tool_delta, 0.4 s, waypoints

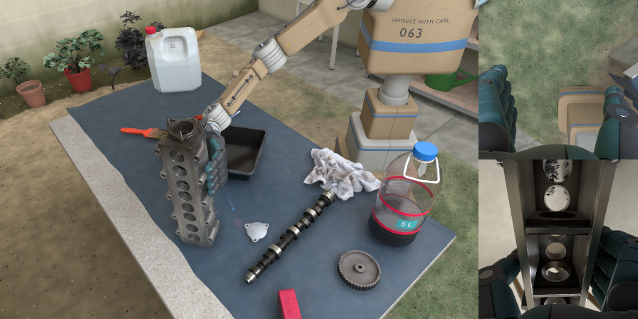R -157 643 647, -22 0 -98, 97 2 -22, 95, tips 0 -61 180, 43 60 184, 14 60 184, -14 60 184, -43 60 184. L 836 812 599, 0 100 0, -100 0 6, 156, tips 0 97 180, 43 -93 183, 14 -93 183, -14 -93 183, -43 -93 183. Camera 1613, -3 68 74, 100 4 0

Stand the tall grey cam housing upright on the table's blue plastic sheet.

R505501499500500500485t500524499i500486500m500487500r500486500l500486500 L499499500
